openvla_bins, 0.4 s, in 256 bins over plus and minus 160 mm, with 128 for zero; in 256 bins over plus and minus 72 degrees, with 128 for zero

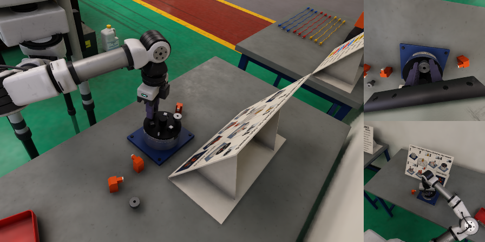R -93 -30 760, -11 70 70, 35 -63 69, 25. Base. Camera 1467, 12 -70 -71

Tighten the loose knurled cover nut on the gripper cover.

128 128 128 118 192 192 33 128 128 128
